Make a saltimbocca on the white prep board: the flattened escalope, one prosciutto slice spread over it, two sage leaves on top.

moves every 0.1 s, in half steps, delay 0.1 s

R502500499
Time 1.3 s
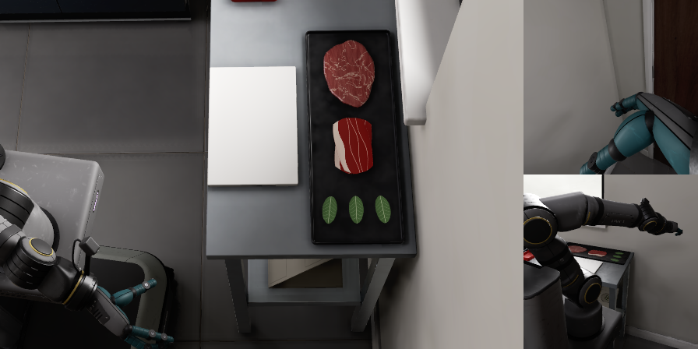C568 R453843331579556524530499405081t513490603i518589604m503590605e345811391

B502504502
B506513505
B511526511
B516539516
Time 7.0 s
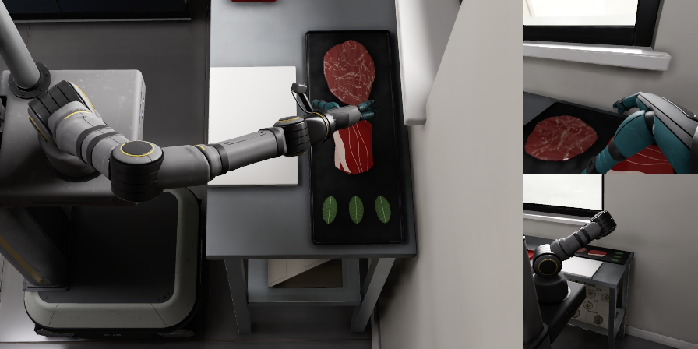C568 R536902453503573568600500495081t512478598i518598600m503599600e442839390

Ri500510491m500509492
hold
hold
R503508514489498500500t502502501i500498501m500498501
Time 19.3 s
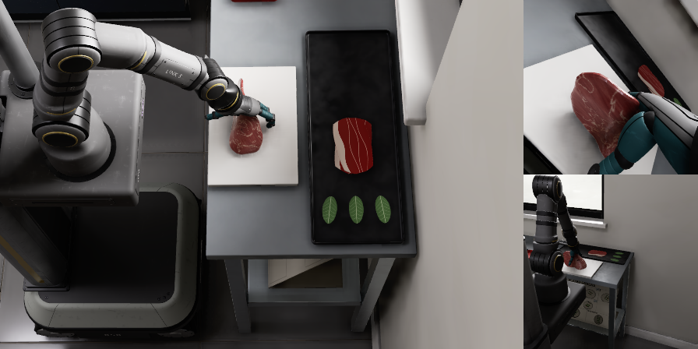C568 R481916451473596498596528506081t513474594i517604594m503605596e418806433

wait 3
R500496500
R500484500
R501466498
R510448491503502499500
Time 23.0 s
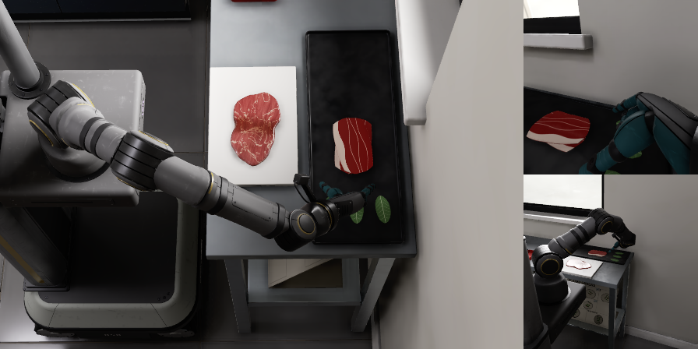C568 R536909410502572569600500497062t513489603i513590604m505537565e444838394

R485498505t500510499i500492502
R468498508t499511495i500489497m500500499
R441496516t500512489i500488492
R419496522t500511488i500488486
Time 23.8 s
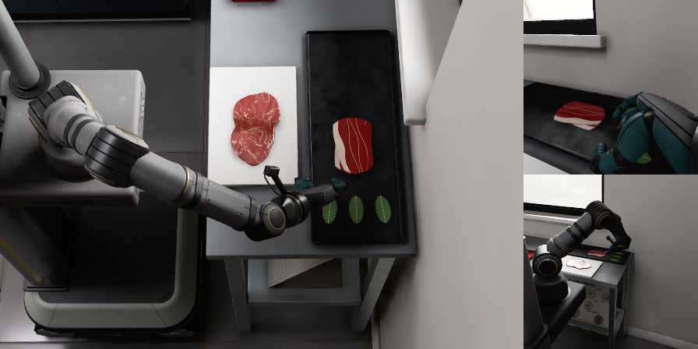C568 R521909415503572569600499496026t514513591i513567592m505537562e433828392

R385498531t500502499i500498499
R385498531t500505499i501494498m500500499
R389498531t500499500i500499499m499500500
R394498529t500501500i500498500m500500499
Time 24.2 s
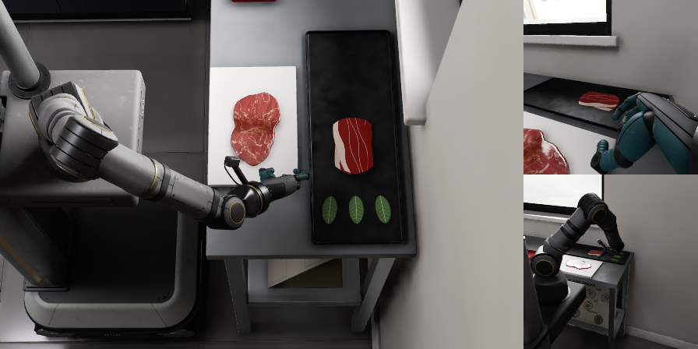C568 R502909420503572569600500496022t514515590i514564591m505537562e422820393

R414498524t500499500i500501500m500500501
R436498518i500498500m501500500
R463498510i500501500m500500501
hold
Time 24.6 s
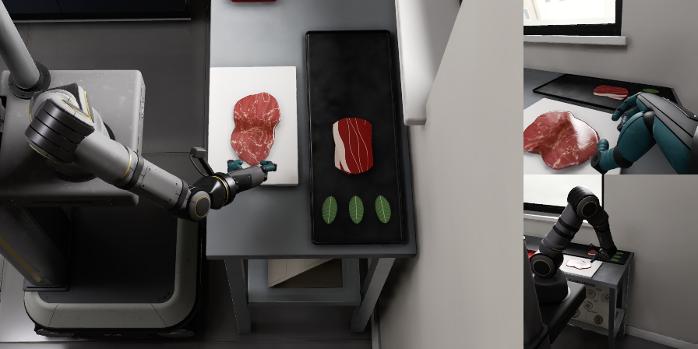C568 R487909424503572569600500496022t513515590i514563591m505537562e414814398

hold
hold
R500500500
hold
R501502509t500504500i500495500
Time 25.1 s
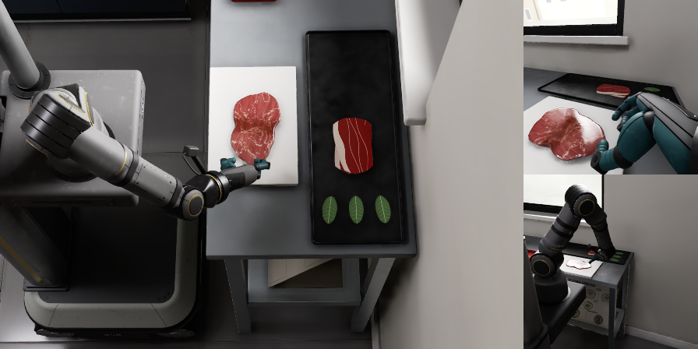C568 R485908425502572570600500497022t513515590i514563591m505537563e413813399

R505506524
R508512549500498500500
R511520572500496500500t500503500i500498500
R510524583
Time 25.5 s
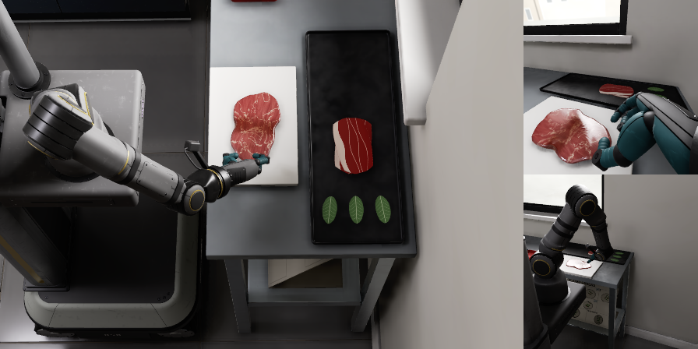C568 R486910431502572570600500498016t513519590i514559591m505537563e415814398

R510528583500496500500t500498500
R508528569500496500500t500500499i500496499m500500499
R505528550t500499500i500500501
R504530532t500502500i500498500
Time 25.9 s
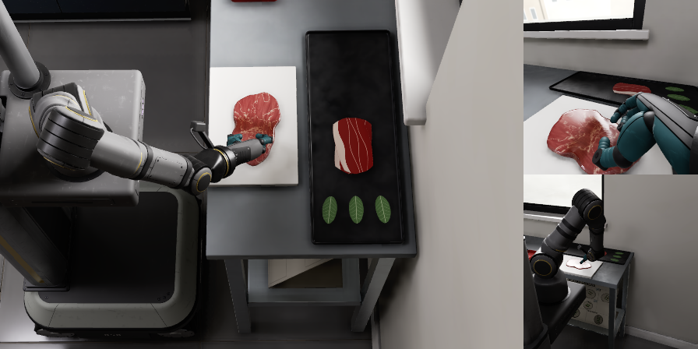C568 R487914442500572570600500500015t513519590i514557591m505537562e418817395

R503530519t501501501i500501501
R503532512t501502500i500501500m500500501
R501532509
R501526507t499495500i499506500
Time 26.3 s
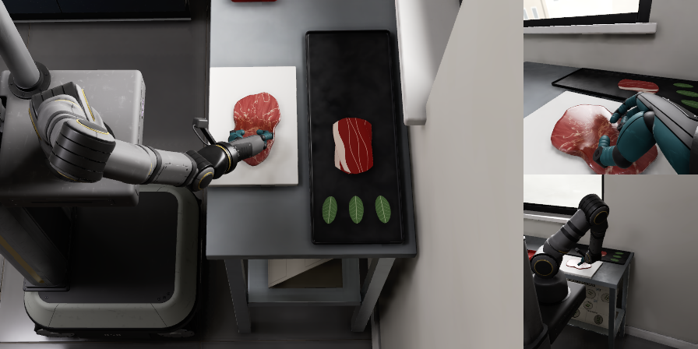C568 R487919445500572570600500500014t514521591i514558592m505537562e422821392

R500516504t498490501i499511500
hold
Rt499493500i499507499
Ri499505499
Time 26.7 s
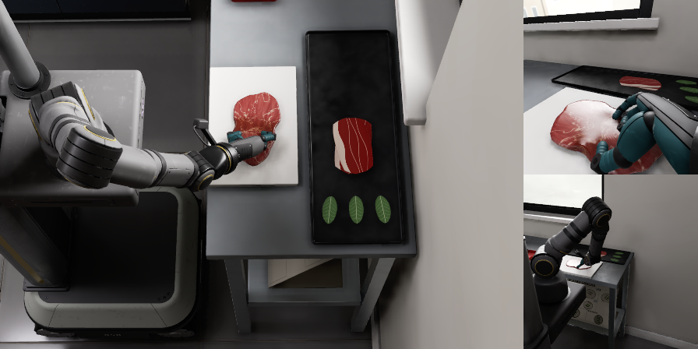C568 R487922446500572570600500500026t513513591i513567592m505537563e425824390

Rt499497499
Rt500498499
hold
Ri500500501
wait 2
R502484496e486490503
R503468493t500502500i500497500e474476511
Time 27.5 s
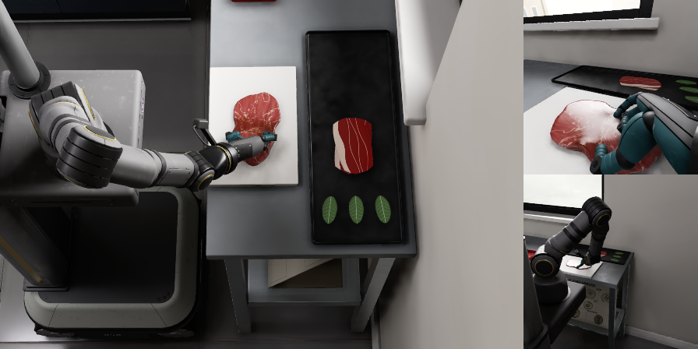C568 R487922446500572570600500500031t513510591i513570591m505537563e425824390

R509448484t501505500i501492500e464464524
R523440477i501490500e467460532
R550450465t501505500i501495500e489476521
R579468453500502500500i500496500
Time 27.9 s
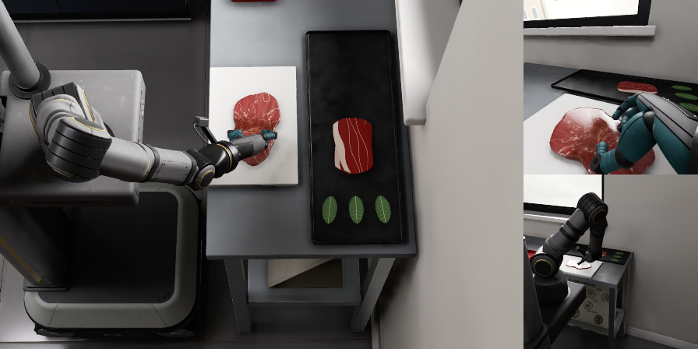C568 R488915444500572570600500500024t513513591i513563592m505537563e420819393

R600488445
R613500439t500502500
R617504439t500502500
R618506437500504500500t499499500i500499500
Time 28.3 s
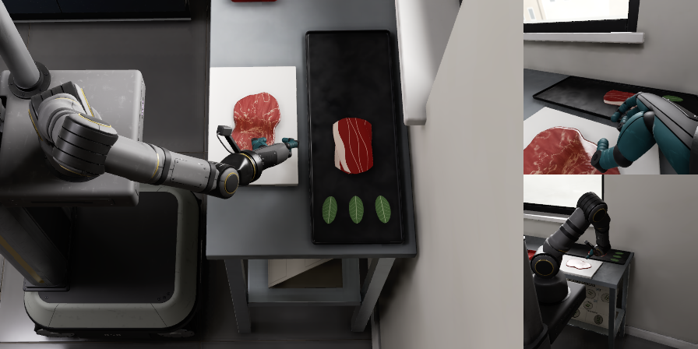C568 R502911436500572570600500500019t514517591i514560592m505537563e425821394

R618508437t500501499i501497499m500500499
R617508439t500501500i500501500
R612508441498504499500i500501500
R603506446t500501500
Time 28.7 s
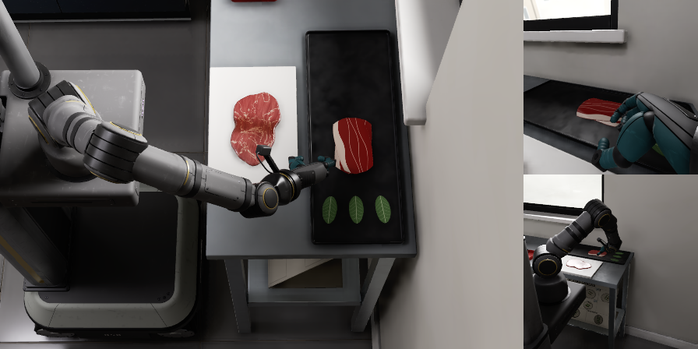C568 R523913425501571570600500499017t514518590i514559591m505537562e439831394

R584504455m500500501
R563502468
R538502481
hold
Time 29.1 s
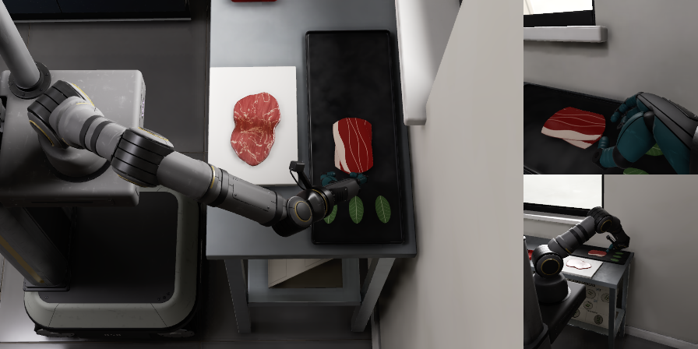C568 R535913418501572570600500498016t514519590i514560591m505537563e445837395

R506500496
hold
hold
R509508515498494506500
R519518532497484512500
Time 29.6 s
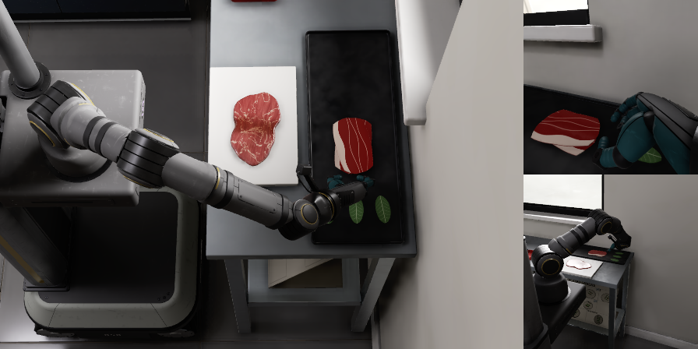C568 R538914417502572569600500497016t514519590i514560591m505537563e446839396

R532530553495474517500
R540538565493468521500
R536540563493470521500
R527540553493476517500
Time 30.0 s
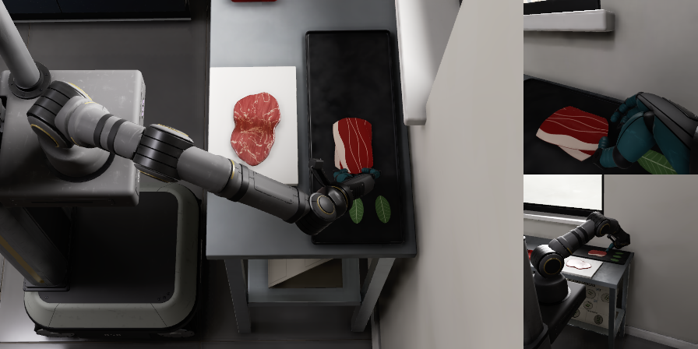C568 R541917424489573568599508509016t514519590i514560591m505537563e454845401

R516538533495486511500
R507534518
R504524506
R502512501
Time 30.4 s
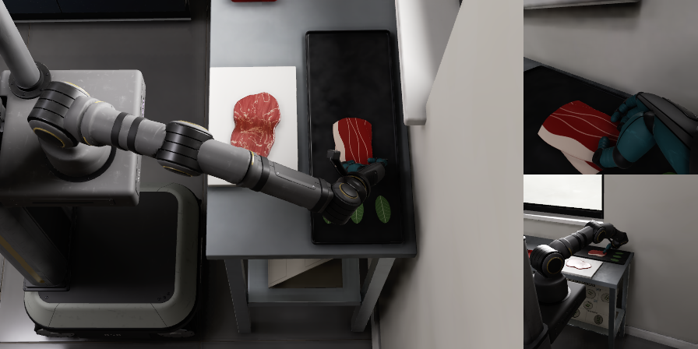C568 R545924430476573563597516519016t514519590i514560591m505537563e460857408

R508504492
R513504484
R519504476500500500500i499502501
R523504473
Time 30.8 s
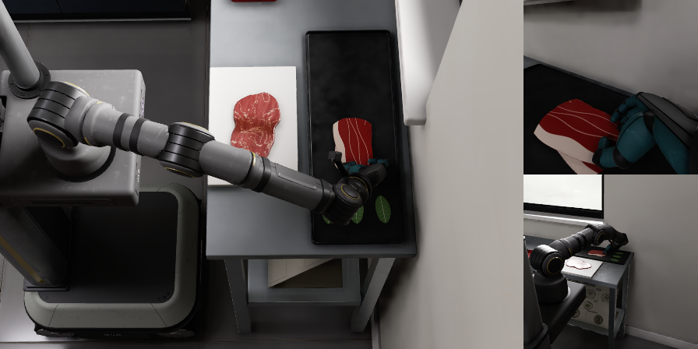C568 R546925429476573563597516519016t514519590i515558591m505537563e461862409

R523502473i498503501
R518502477i498504502e501600518
Re497580516
R503504493
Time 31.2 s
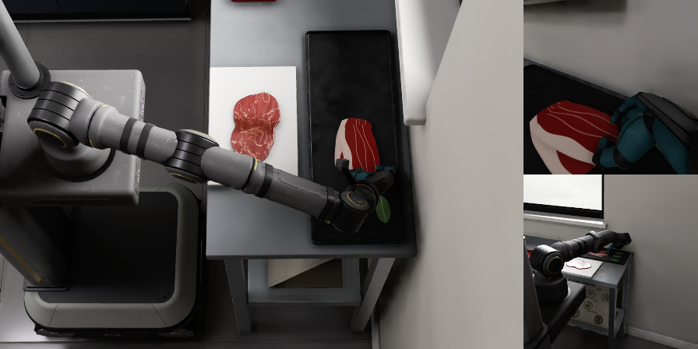C568 R549925426476574563597515519016t514519590i514558591m505537563e462872410

R500504496i498504502
hold
Ri498505501
Ri499505501
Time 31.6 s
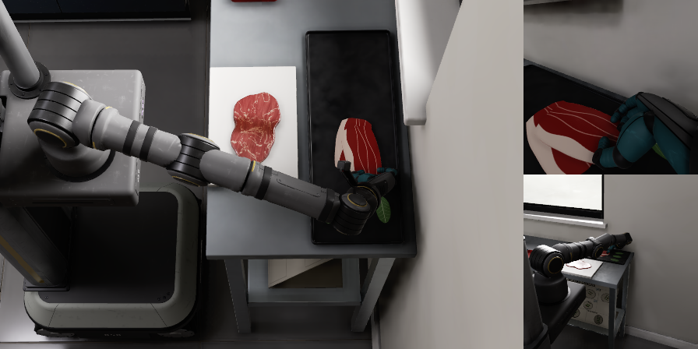C568 R550925425476574563597515519016t514519590i514559591m505537563e462878411

R502506496502500496500e498470490
R499508497503500488500e498434473
R499508497504500480500
R498508499504500476500i498505502
R498508499505498478500t501505500i500497501
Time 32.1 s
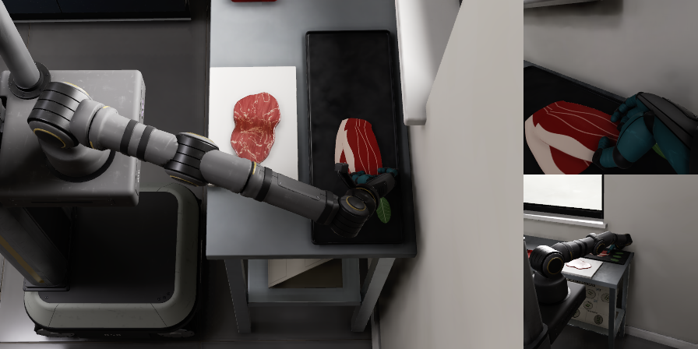C568 R550925425480574564598510520016t514519590i514559591m505537563e461870408

Ri500496501
hold
Ri501495500
Ri500495500
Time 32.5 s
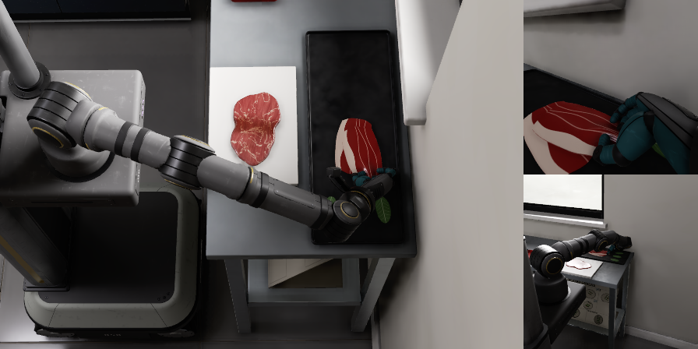C568 R550925425486574566598500521012t515522590i514557592m505537563e460866405

Rt499502500i500495500
Rt499503500i500495500
Rt499503500i500495500
Rt499503500i500495500
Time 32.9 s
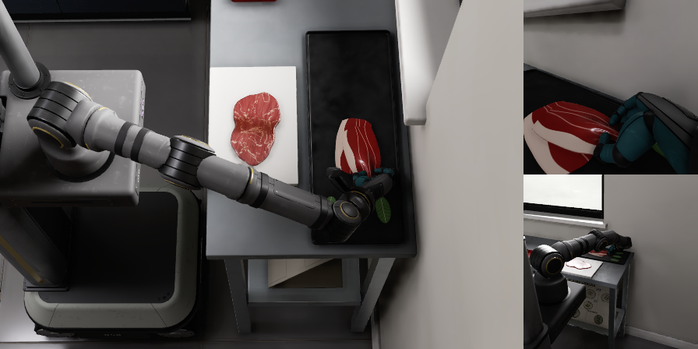C568 R550925425486574566598500521008t515524590i515552591m505537563e460866405

Rt499503500i500495500
Rt499503500i500495500
Rt499503500i501495500
Rt499504500i501495500
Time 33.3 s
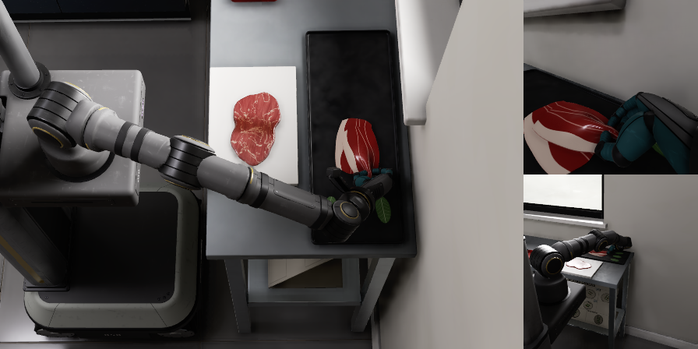C568 R550926425486574566598500521003t516526590i515547592m505537563e460866405

Rt499499500i501495499
Rt499499500i501495499
Ri501495498
Rt499502500i500499499
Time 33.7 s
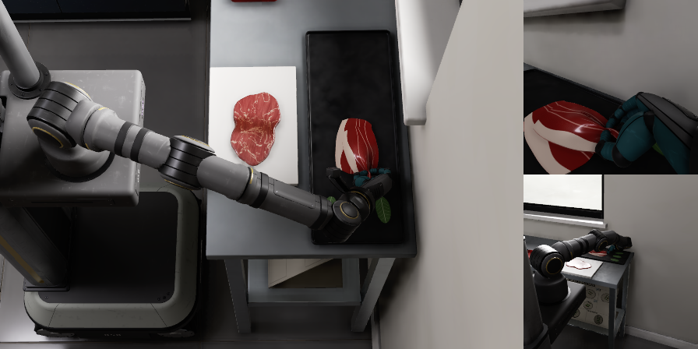C568 R550926425486574566598500521000t516527590i516543592m505537563e460866405

Rt499507498i500496497m500500498
Rt500510497i501493495m500500497
Rt500511496i502492495
R499494502m500500497
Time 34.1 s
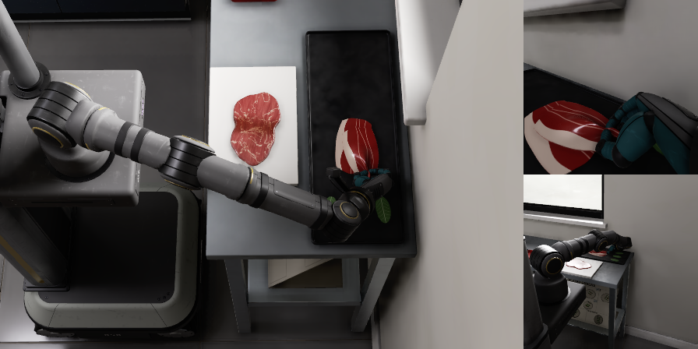C568 R550926425486574566598500521000t516528590i516541591m505537561e460866405

R498480504i502492495m500500497
R497462507500502500500
R492444509500504500500m500500497
R484428513501510498500i502491494
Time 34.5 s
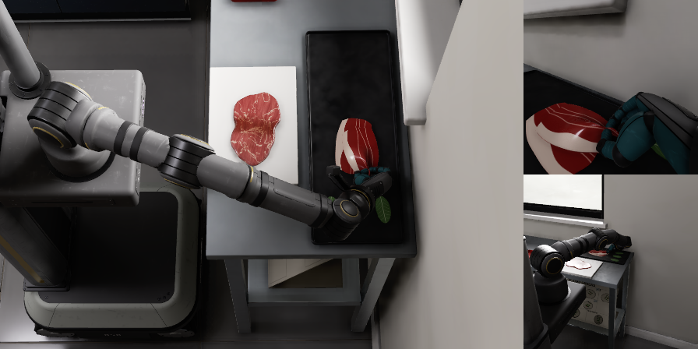C568 R550923426486574566598500520000t516529590i516542591m505537558e459860404

R472414519503516499500m500500497
R461406525504522500500
R453402528504524502500m500500498e440368503
R455414524504522502500m500501498e441388510
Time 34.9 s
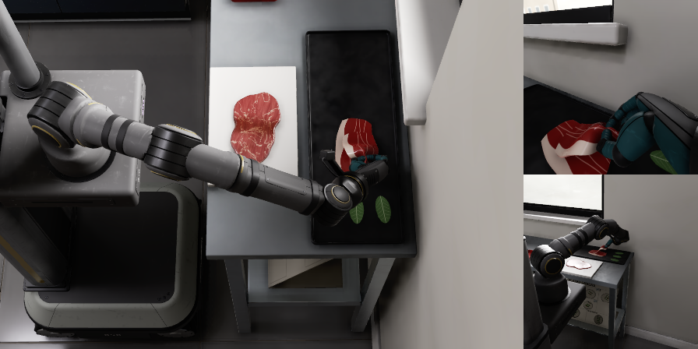C568 R546909429493573568599499511000t515529590i516542591m505537555e452841403

R463430521504518502500
R474454515504512502500
R486474507
hold
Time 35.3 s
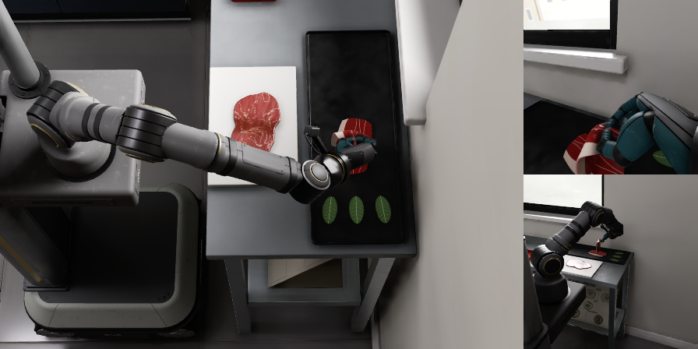C568 R540899432499572569600499502000t515529590i516542591m505538553e446830404

hold
hold
hold
hold
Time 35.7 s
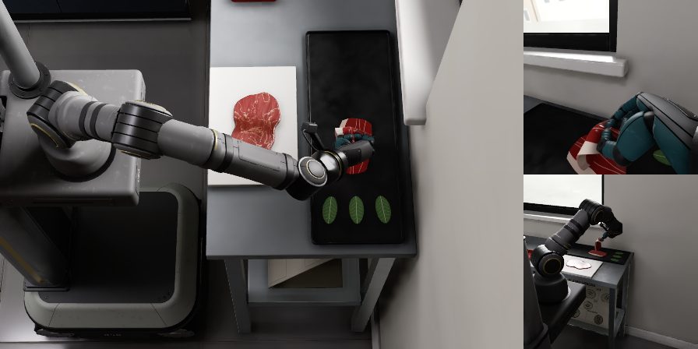C568 R540897432500572570600500500000t515529590i516542591m505538553e445829404

hold
hold
hold
hold
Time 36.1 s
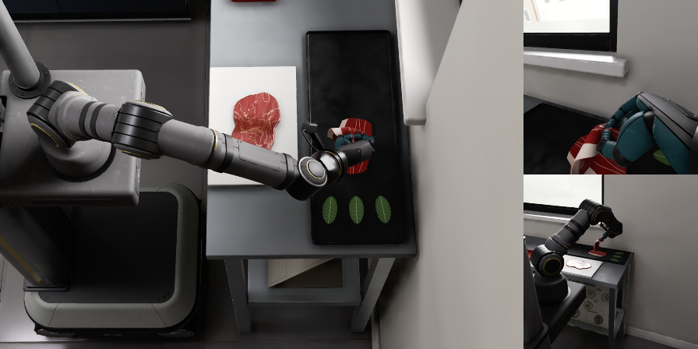C568 R540898432500572570600500501000t515529590i516542591m505538553e445829404

hold
hold
hold
R485498509
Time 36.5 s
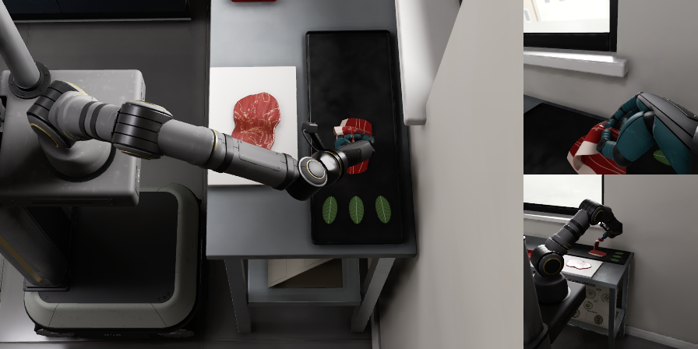C568 R540898432500572570600500501000t515529590i516542591m505538553e445829404

R467496521
R442492540500498500500
R418488554
R401488569500496500500
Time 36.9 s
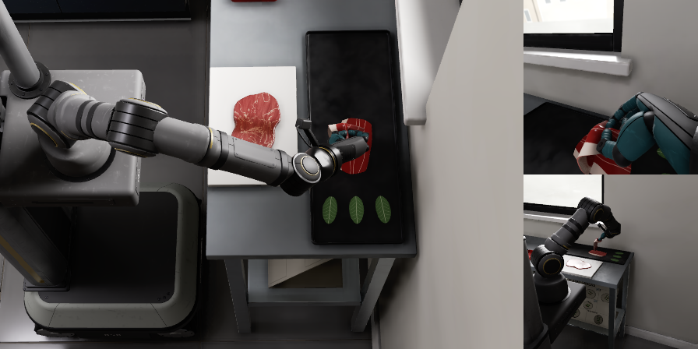C568 R536897435500572570600500501000t515529590i516542591m505538553e442826404

R391488573500496500500
R387488578499494502500
R384488579499494502500
R384488579499494502500
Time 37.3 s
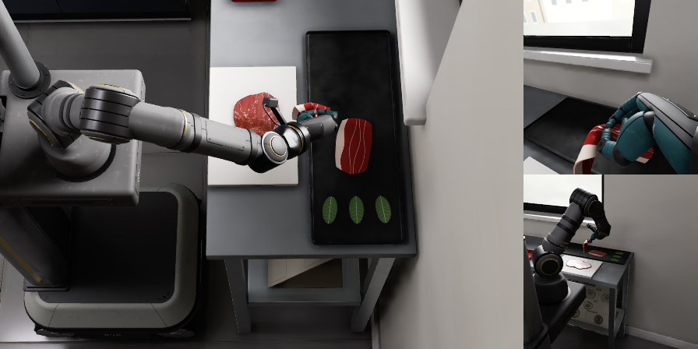C568 R520895447499572570600499502000t515529590i516542591m505538553e432817407

R385490577500494500500
R389498566500494500500
R398512550
R428536515501496503500
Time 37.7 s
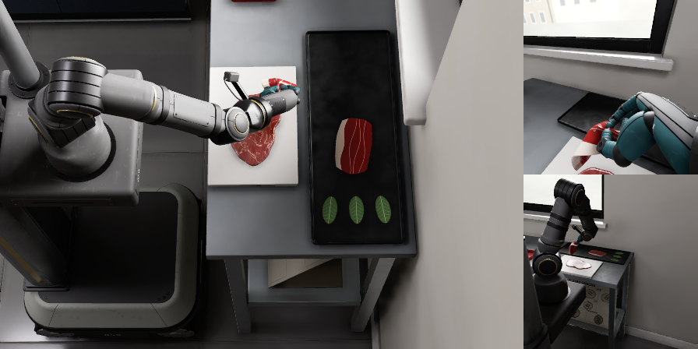C568 R499894460497572569600499505000t515529590i516542591m505538553e418807418

R458556480
R485570454
R496574442
R502572440
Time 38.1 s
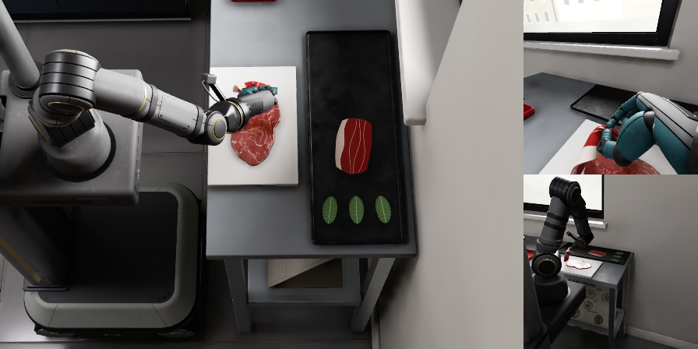C568 R492901459495572569600500506000t515529590i516542591m505538553e419808414

R501568442
R503562442
R502556444
R503550447
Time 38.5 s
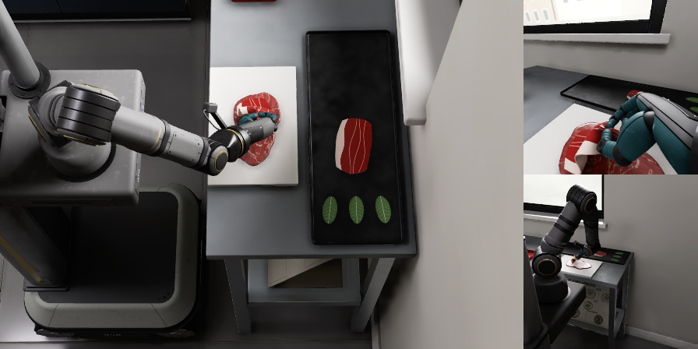C568 R492912450495572570600500507000t515529590i516542591m505538553e426815403

R502546449
R502538453
R502530460
R501518472498500499500
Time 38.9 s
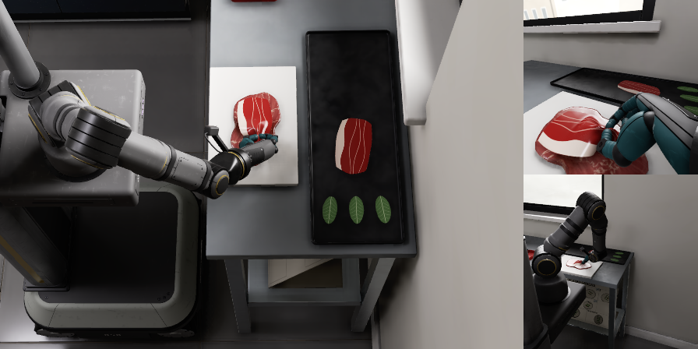C568 R492919441495572570600500507000t515529590i516542591m505538553e429821396

hold
hold
hold
hold
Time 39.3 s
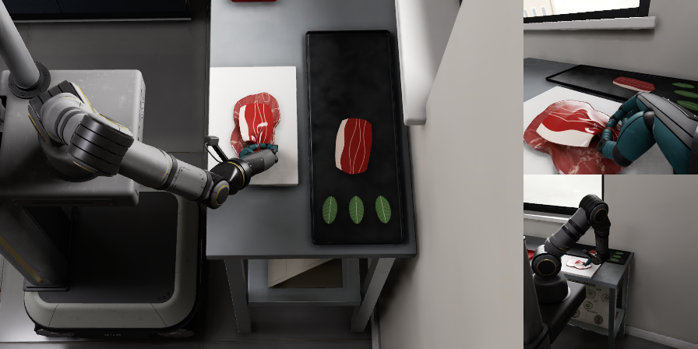C568 R492922438495572569600500507000t515529590i516542591m505538553e429823395

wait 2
Rt500505498i501497497m500500501
Rt499496501i499509500m500499505
Rt498489501i497518501m500499507
Rt498488501i497519500m500500506
Rt498487501i498514500m500500505
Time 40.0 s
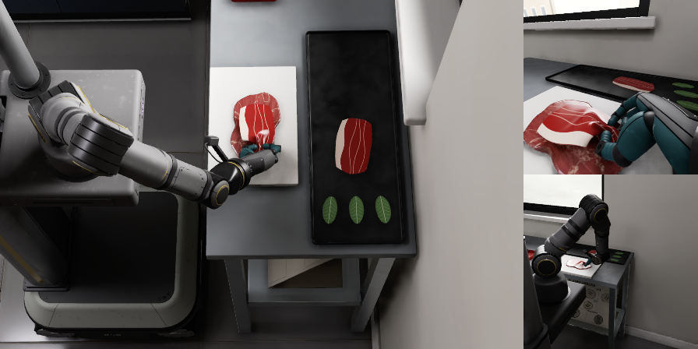C568 R492922438495572569600500507008t515525590i515553592m506537558e429822395

Rt498490500i499509499
Rt498492500i499506500
R501500498i500501500
R502484494t499499500i500497500
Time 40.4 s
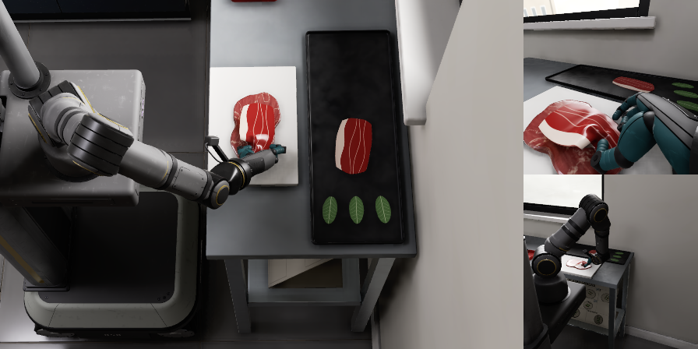C568 R492922438495572569600500507024t514514590i513565591m505537562e429822395

R505468487t500505500i501493499m500500498
R518454468500502500500t500502500i500498500m500500501
R534452445t500500501i500499500m500500501
R555468417502504501500t500503499i500496499m500500499
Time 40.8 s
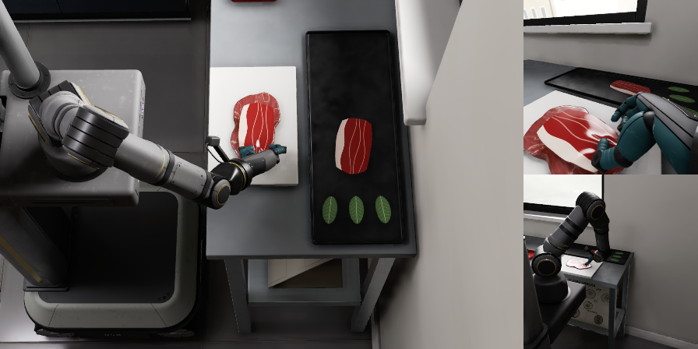C568 R494917435496572569600500506019t514516590i514560591m506537562e428820397

R570486397502506501500t500500501i500500501m499500500
R581502387500508500500t500501500i500502501
R585508382500508500500m500500501
R586510380500508500500
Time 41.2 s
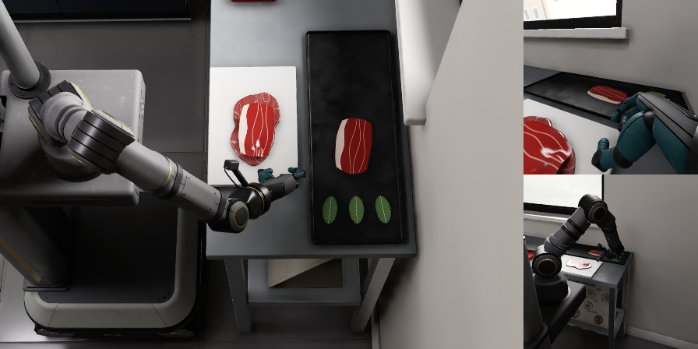C568 R506914417498572569600500503019t513517591i514561592m505537562e431824394

R586510380500508500500
R582510383498508499500
R579510390498508499500
R567508409
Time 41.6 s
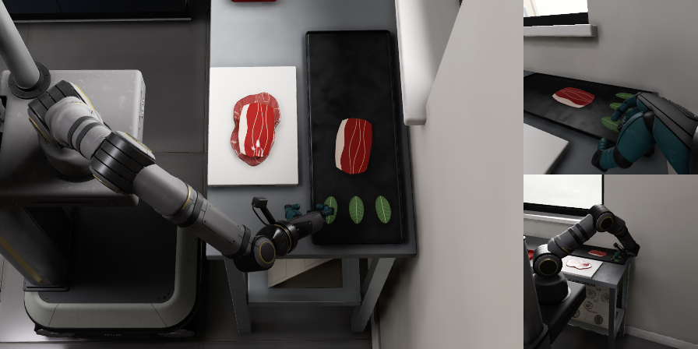C568 R518916400500572570600501500020t513517591i514562592m505537562e437832391

R550506432
R531504459501504498500
hold
hold
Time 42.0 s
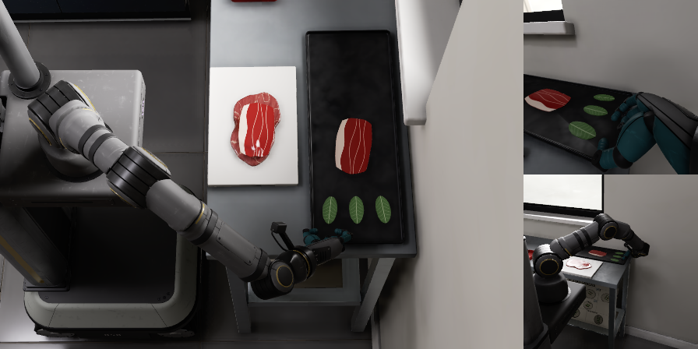C568 R526917389501572570600500498020t513517591i514562592m505537562e442842388

R503498499498502499500
hold
hold
hold
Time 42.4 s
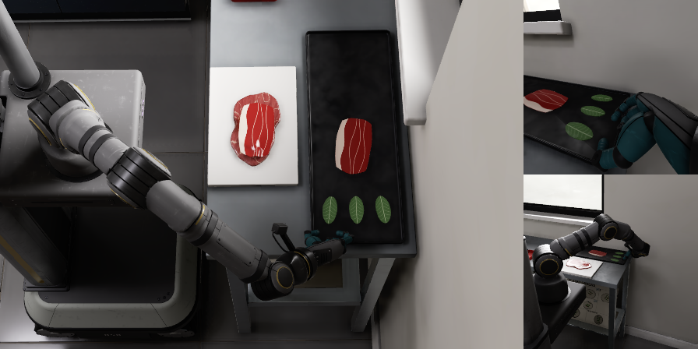C568 R526917389502572569600500497020t513517591i514562592m505537562e442843388

hold
R502506516500504500500
R504512532497508501500
R507520555497512501500
R509526567496516500500
